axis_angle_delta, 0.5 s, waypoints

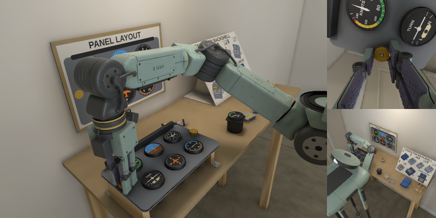R 522 430 98, 0 0 -100, -95 -31 0, 24. Base. Camera 179 615 459, 64 -62 -45, -72 -69 -7

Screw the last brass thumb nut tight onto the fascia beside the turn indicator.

position: -0.1 0.0 0.1; rotation: 0.33 0.80 -0.50 0.2; gripper: 3.6
base: 0.0 0.0 0.0
